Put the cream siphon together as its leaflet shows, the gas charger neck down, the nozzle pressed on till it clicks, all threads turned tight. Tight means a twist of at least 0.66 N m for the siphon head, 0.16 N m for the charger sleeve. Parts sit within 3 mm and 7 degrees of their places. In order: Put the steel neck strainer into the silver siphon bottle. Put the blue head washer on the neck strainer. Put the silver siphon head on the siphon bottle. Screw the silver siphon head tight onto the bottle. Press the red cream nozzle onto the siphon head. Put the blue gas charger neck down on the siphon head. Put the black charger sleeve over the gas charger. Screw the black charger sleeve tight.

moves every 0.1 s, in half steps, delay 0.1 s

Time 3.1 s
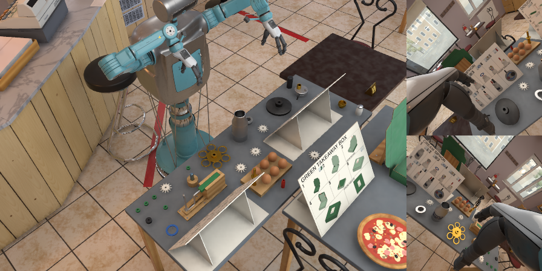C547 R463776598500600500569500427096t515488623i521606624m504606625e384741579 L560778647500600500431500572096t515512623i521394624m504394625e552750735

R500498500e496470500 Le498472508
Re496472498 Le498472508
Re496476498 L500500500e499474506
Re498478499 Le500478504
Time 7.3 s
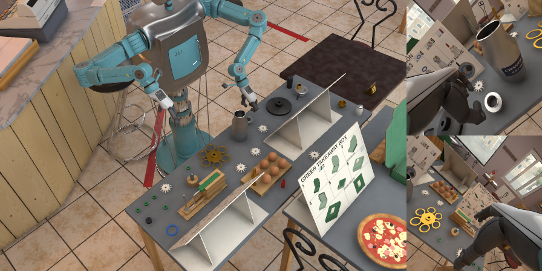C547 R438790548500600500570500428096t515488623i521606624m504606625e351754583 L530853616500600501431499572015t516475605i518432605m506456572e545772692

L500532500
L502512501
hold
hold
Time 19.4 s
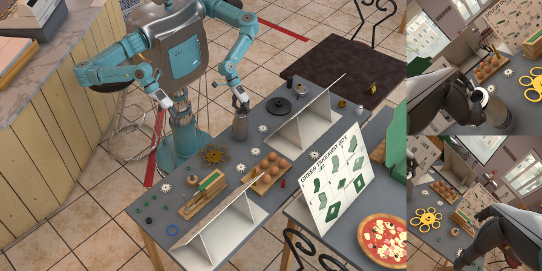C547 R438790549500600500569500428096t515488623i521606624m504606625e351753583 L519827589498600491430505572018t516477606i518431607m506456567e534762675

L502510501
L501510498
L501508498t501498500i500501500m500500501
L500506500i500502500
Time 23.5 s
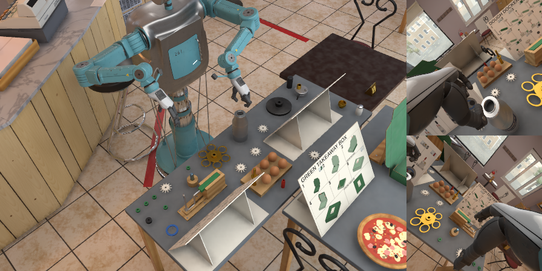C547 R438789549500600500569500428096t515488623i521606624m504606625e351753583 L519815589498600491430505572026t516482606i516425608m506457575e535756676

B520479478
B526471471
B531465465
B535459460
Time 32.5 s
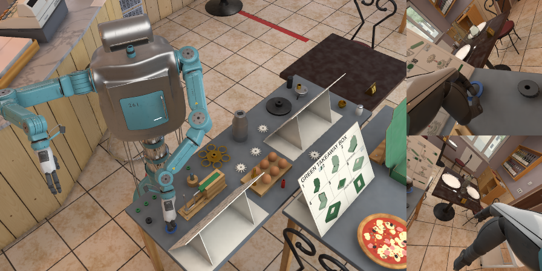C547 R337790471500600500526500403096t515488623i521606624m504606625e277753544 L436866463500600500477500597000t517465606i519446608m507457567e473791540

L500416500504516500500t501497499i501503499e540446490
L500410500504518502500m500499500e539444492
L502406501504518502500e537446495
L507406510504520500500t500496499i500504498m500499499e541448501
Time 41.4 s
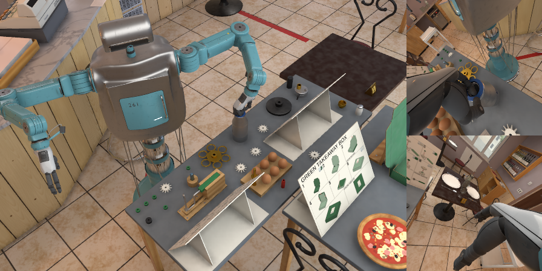C547 R337790471500600500526500403096t515488623i521606624m504606625e277753544 L522829590520596521583472548004t518468607i519444607m507455565e520762656

hold
Li499497501
L500496500i499497501
L500488500
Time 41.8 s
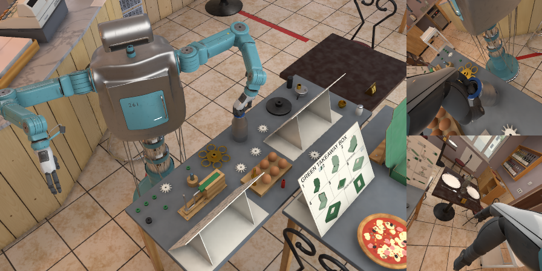C547 R337790471500600500526500403096t515488623i521606624m504606625e277753544 L522829590520596521583472548006t518468607i518439607m507456570e520762656

L500480500
L500472500
L500472500t499499500i500501500m500500502
L500476500i500502500m499500503
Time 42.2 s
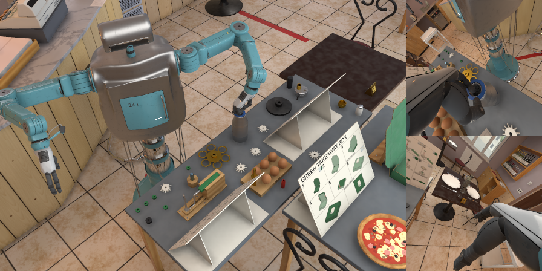C547 R337790471500600500526500403096t515488623i521606624m504606625e277753544 L522825590520596521583472548007t518468607i518437608m507456570e519762657

L500486500m499500503
hold
Lm500500502
hold
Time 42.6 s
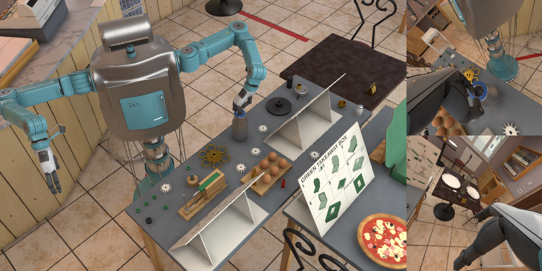C547 R337790471500600500526500403096t515488623i521606624m504606625e277753544 L522822590520596521583472548005t518467607i518438608m506457573e519761657

hold
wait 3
L500484500499506502500
L500470500496516505500
L501474498491538509500e508510488
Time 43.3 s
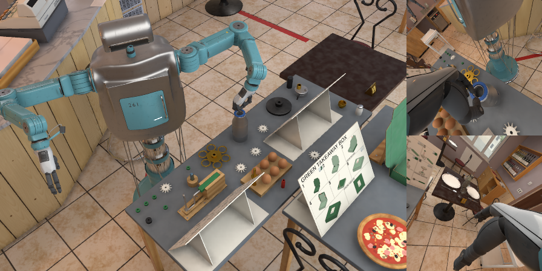C547 R337790471500600500526500403096t515488623i521606624m504606625e277753544 L522820590520596520585473546005t517467607i518438608m506457574e519761657

L501486498489558515500
L502492496491568520500
L503492497493570521500
L504494495494570522500
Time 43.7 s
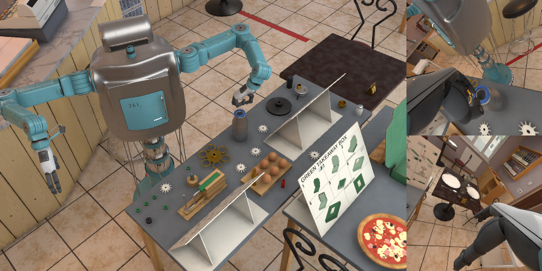C547 R337790471500600500526500403096t515488623i521606624m504606625e277753543 L522817589514599506598485510005t517467607i518438608m506457574e522762653

L503494495497564521500
L502496496499552517500
L502498496499536511500
L501498498499520506500
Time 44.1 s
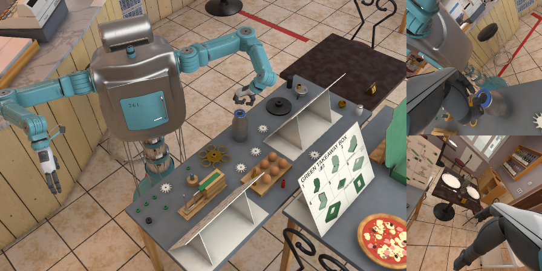C547 R337790471500600500526500403096t515488623i521606624m504606625e277753543 L522816588501600500595499469005t517467607i518438608m506457574e527762645

hold
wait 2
Lt500501501i500499502m500500501
Lt501508509i499490511m500499512
Lt501521516i498475517m499490532
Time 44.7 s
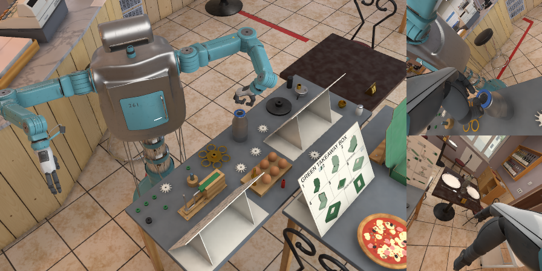C547 R337790471500600500526500403096t515488623i521606624m504606625e277753543 L522816588500600500593500463005t517467607i518438608m506457574e528762643

Lt500535516i501464514m497462547
Lt498533508i504470505m498441537
Lt498525500i503486499m499447518
Lt498512498i503494498m500470503
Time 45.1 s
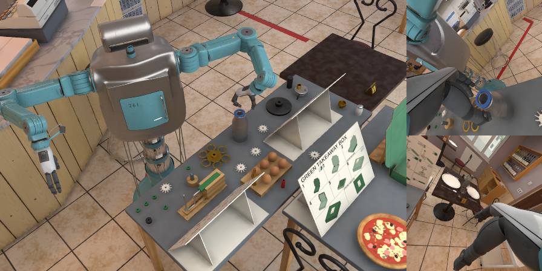C547 R337790471500600500526500403096t515488623i521606624m504606625e277753543 L522816588500600500593500463073t518500625i518401626m504424623e528762643

hold
Lm500497500
Li501494498
L500506500
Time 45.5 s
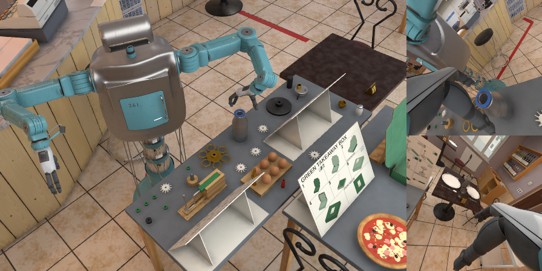C547 R337790471500600500526500403096t515488623i521606624m504606625e277753543 L522816588500600500593500463096t516512623i521399626m504394626e528762643

L499516502
L499528502501500498500
L497538501
L497540501
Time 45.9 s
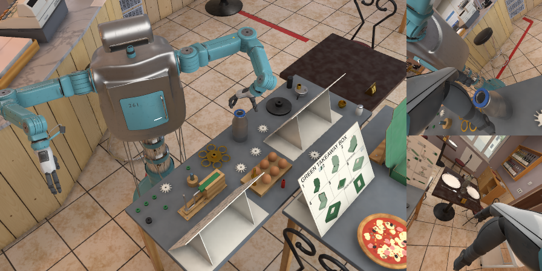C547 R337790471500600500526500403096t515488623i521606624m504606625e277753543 L522819588500600500593500464096t516512623i521397625m504394626e528761643

L500534500e503506497
L502524501e502508496
L503518499500500500500
L503514499
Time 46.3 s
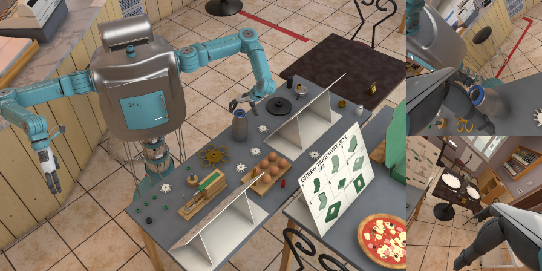C547 R337790471500600500526500403096t515488623i521606624m504606625e277753544 L522826588500600500593500463096t516512623i521397625m504394626e529762642

hold
hold
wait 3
L503500499
hold
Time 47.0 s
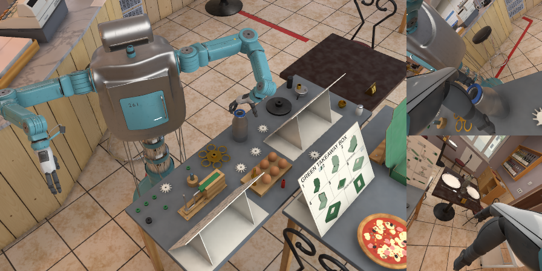C547 R337790471500600500526500403096t515488623i521606624m504606625e277753544 L522828588500600500593500463096t516512623i521397625m504394626e529762641

L503500499
L503498499
L503498497
hold
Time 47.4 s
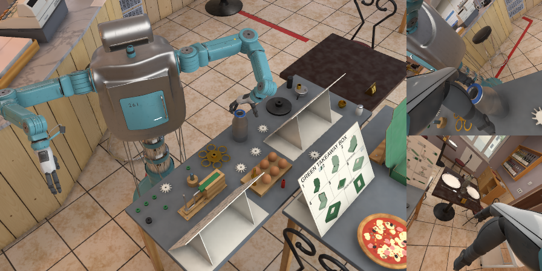C547 R337790471500600500526500403096t515488623i521606624m504606625e277753544 L523827588500600500593500463096t516512623i521397625m504394626e529762641

hold
L502500501
hold
hold
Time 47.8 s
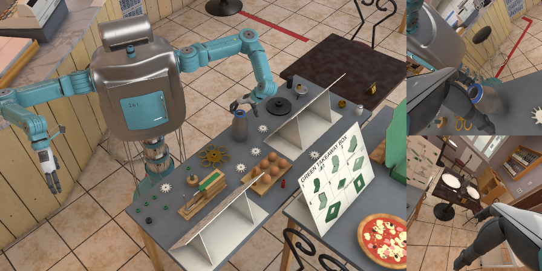C547 R337790471500600500526500403096t515488623i521606624m504606625e277753544 L523827588500600500593500463096t516512623i521397625m504394626e529762640

hold
hold
hold
hold
L495492502
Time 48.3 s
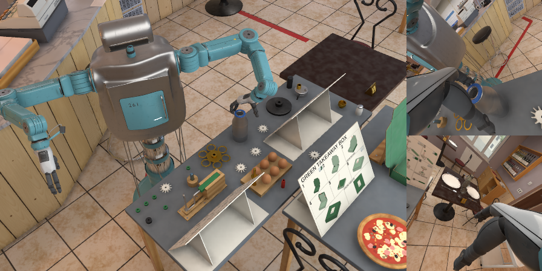C547 R337790471500600500526500403096t515488623i521606624m504606625e277753544 L524827588500600500593500463096t516512623i521397625m504394626e529762641

L489484504
L491470505
L497458501
L500454500
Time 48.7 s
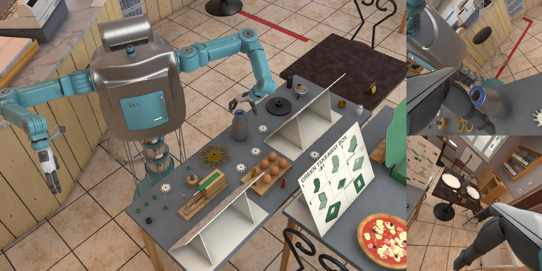C547 R337790471500600500526500403096t515488623i521606624m504606625e277753544 L522824589501600500593500463096t516512623i521397625m504394626e529762642

L498456499
L500466500
L500476500
L500488500
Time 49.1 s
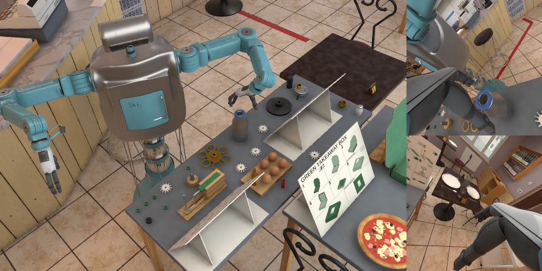C547 R337790471500600500526500403096t515488623i521606624m504606625e277753544 L522815589500600500593500463096t516512623i521397625m504394626e528762643

hold
hold
hold
B499502500
B494507500
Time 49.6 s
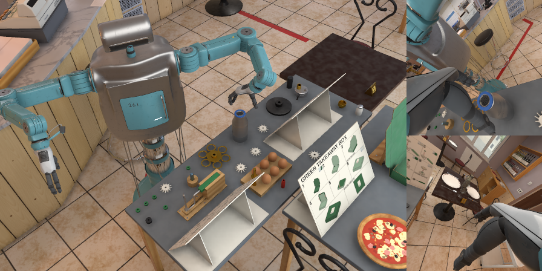C547 R337790471500600500526500403096t515488623i521606624m504606625e277753544 L522814589500600500593500463096t516512623i521397625m504394626e528762643

B488514500
B481522500
B475529500
B470536500
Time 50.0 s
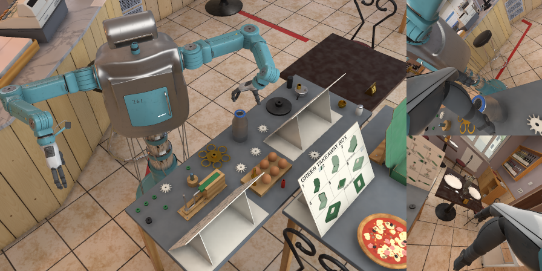C547 R342790478500600500526500403096t515488623i521606624m504606625e282753549 L527814596501600500593500463096t516512623i521397625m504394626e532762649

B466541500
B462545500
B459548500
B457551500
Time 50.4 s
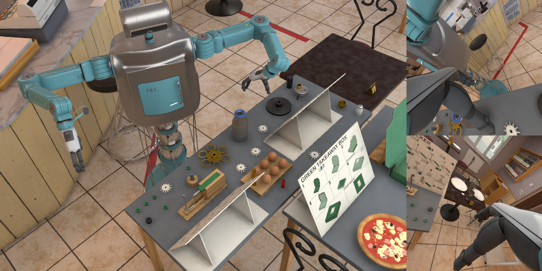C547 R356790498500600500526500403096t515488623i521606624m504606625e295753568 L541814616500600500593500463096t516512623i521397625m504394626e545762668

B456552500
B456552500
B457551500
B459549499
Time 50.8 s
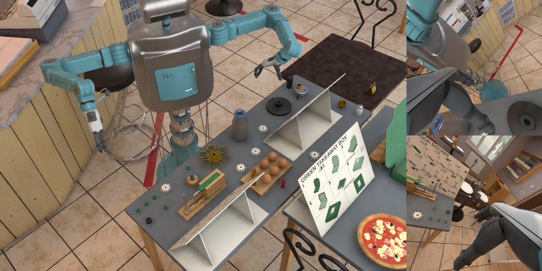C547 R373790522500600500526500403096t515488623i521606624m504606625e312753592 L559814640500600500593500463096t516512623i521397625m504394626e562762692

B462545499
B466541500
B470536500
B475530500
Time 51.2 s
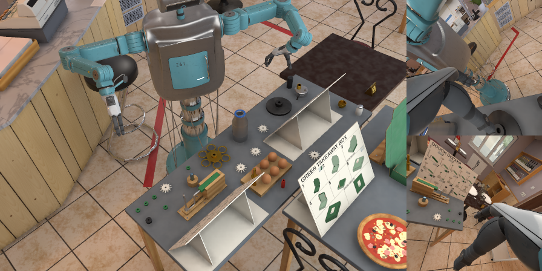C547 R386789541500600500526500403096t515488623i521606624m504606625e327753614 L572814659500600500593500463096t516512623i521397625m504394626e578762713

B480523500
B486516500
B493508500
hold
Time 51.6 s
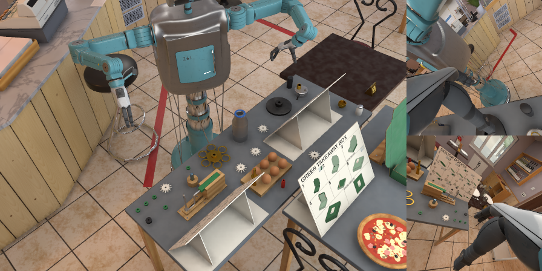C547 R395789553500600500526500403096t515488623i521606624m504606625e335753625 L580814671500600500593500463096t516512623i521397625m504394626e586762725

hold
hold
hold
hold
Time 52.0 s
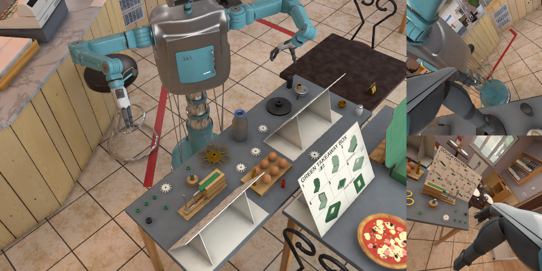C547 R394790553500600500526500403096t515488623i521606624m504606625e335753626 L580814670500600500593500463096t516512623i521397625m504394626e586762725

R522510506502498492500 L516520499500494500500t500496501i500504500m500505499
R546522510505494485500 L533540495500488500500
R574534516508490477500 L553564496500480500500t499494501m500505500
R592542520509488471500 L566580495500474500500t499494501m500505501
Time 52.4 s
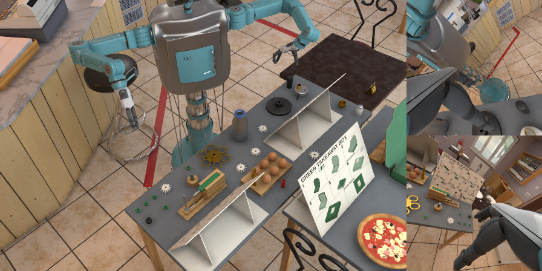C547 R401792554507600502528500404096t515488623i521606624m504606625e335753625 L584819670500600500595500469093t516508624i521404627m504398625e586762724

R604548524511488467500 L573592494500470500500
R608550523511488466500 L576594493498470499500t500498500i500495498m500503500
R610550524514488465500e528500458 L573592494498472499500t500497501m500501500
R610552524514486465500 L564584494499476497500t500500499i500493498
